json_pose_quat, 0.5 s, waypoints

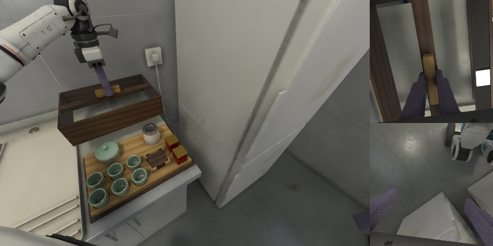R 270 -319 1000, 0 0 -100, 0 100 0, 128. L 559 430 975, 0 0 -100, -71 -71 0, 18. Base. Camera 151 20 1273, 70 17 -69, 23 -97 0
{"right": {"position": [0.270, -0.319, 1.000], "rotation": [0.000, -0.001, -1.000, 0.000], "gripper": 0.128}, "left": {"position": [0.559, 0.430, 0.975], "rotation": [0.000, -0.924, 0.383, 0.000], "gripper": 0.018}, "base": [0.000, 0.000, 0.000]}

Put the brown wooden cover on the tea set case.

{"right": {"position": [0.270, -0.320, 1.000], "rotation": [-0.001, -0.001, -1.000, 0.000]}, "left": {"position": [0.499, 0.367, 1.002], "rotation": [0.000, -0.923, 0.384, -0.001], "gripper": 0.000}}
